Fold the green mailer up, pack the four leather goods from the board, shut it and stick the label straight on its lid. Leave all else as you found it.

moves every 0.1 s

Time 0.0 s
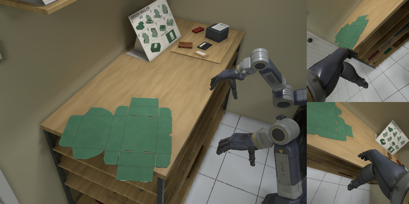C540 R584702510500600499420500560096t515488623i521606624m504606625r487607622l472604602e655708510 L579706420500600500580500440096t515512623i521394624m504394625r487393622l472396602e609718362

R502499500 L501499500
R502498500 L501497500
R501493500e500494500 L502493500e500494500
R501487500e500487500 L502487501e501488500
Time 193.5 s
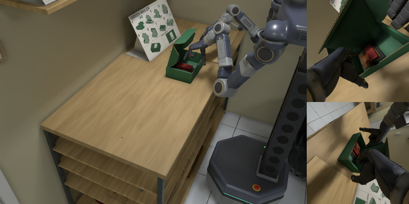C540 R585708640456586526449500414046t515516625i521577626m504577625r488578622l472580610e673713646 L561711595490598484589502455072t515512623i515394623m506457574r490460566l479461560e592713533

hold
hold
hold
hold
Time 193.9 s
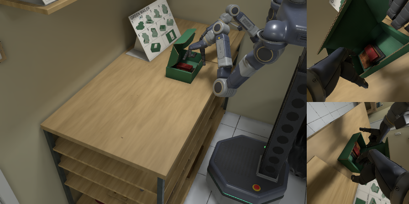C540 R584708640457586525449500414046t515516625i521577626m504577625r488578622l472580610e673713646 L560712595490598484589501455072t515512623i515394623m506457574r490460566l479461560e592713534

R501499498
hold
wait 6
Li502500501m499499508r500500503
Li504500501m498490530r499500519l501503509
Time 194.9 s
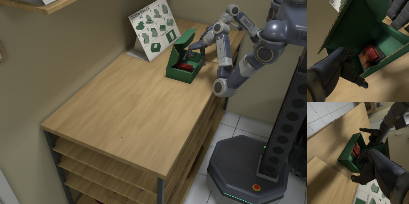C540 R585708639457586525450500414046t515516625i521577626m504577625r488578622l472580610e673713646 L560712595490598484589501455072t515512623i515394623m506457574r490460566l479461560e592713534

Li505501501m498462547r497479547l500494533
Lm498441538r496446550l496465547
Li502500500m500450517r499443532l491436530
Lm500477502r500461507l493444506
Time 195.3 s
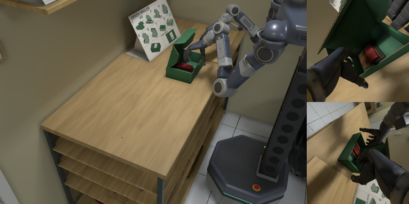C540 R585708639457586525450500414046t515516625i521577626m504577625r488578622l472580610e673713646 L560712595490598484589501455096t515512623i521395624m504402626r487414623l475427609e592713534

Lm500492500r501480498l497470493
Lr500489498
R502497503498502499500 L503498494t500494501i500506500m500508500r500505499l501517505
R506492513492505498500 L506495480501500500500t500489501i500511500m500511499r500511500l501507504
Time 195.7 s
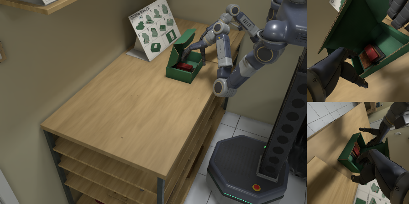C540 R585707640458587525449499414046t515516625i521577626m504577625r488578622l472580610e673712646 L561711594490598483589501455096t515510624i521398625m504397626r488397622l472402605e592713533

R508489520487507496500 L507493470505500498500t500485501i500512500m500511500r500511500l501505503
R506489519482510495500e501491513 L505492467511501495500t500487500i500511500m500512500r500512500l500507501
R502491516479512494500 L500492468515502493500t500488500i500512500m500512500r500512500l500509502
R500492515478512494500 L495492470517502492500t500487500i500512500m500512500r500512500l500507501
